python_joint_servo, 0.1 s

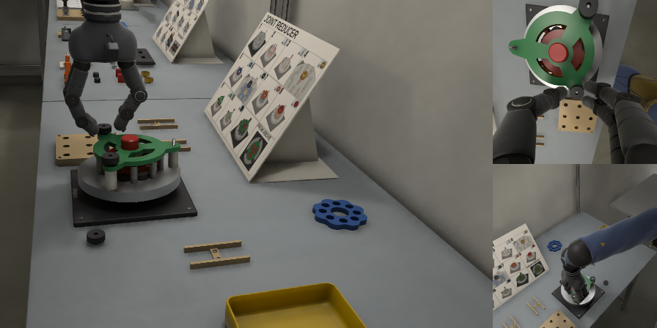R joints -1 132 17 135 -65 38 -15, 473 -409 118, 0 0 -100, -97 25 0, 27, tips 0 -25 177, 15 24 178, -15 24 178. Torso joints 410. Base. Camera 141 -1259 450, 56 72 -41, 81 -58 8
arm.servo_j([-0.014, 2.301, 0.295, 2.364, -1.136, 0.657, -0.255])
arm.gripper.move(0.027)
arm.move_thumb(0.000, -0.025, 0.177)
arm.move_index(0.015, 0.024, 0.178)
arm.move_middle(-0.015, 0.024, 0.178)
torso.move(0.410)
base.move(0.000, 0.000, 0.000)

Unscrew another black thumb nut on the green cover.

arm.servo_j([-0.015, 2.292, 0.302, 2.363, -1.148, 0.657, 0.152])
arm.move_middle(-0.015, 0.025, 0.178)
